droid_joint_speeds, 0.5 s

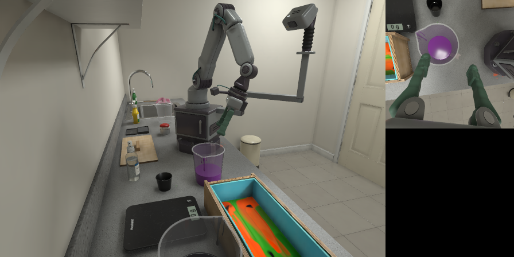R joints -59 28 120 -27 48 -37, 225 232 209, 17 -36 -92, -90 -44 1, 80. Camera 916 538 459, -80 -50 -32, -52 85 -2

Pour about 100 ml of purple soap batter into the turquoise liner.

[-0.06, 0.23, -0.12, -0.02, 0.37, 0.47, 0.20]
